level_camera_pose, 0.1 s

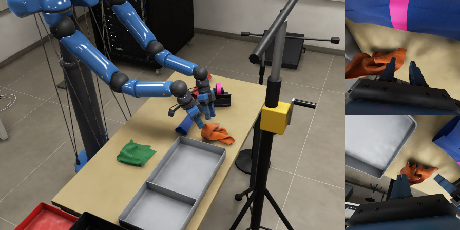R 70 1043 1288, 41 91 -3, -28 15 95, 1. L 129 1114 1449, 19 89 -41, 55 25 80, 38. Base. Camera 1165, -4 60 80, 100 6 0
R518761572541591497472515595001 L532778612519589459555525580038 B500500500

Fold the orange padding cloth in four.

R518761572541591497472515595000
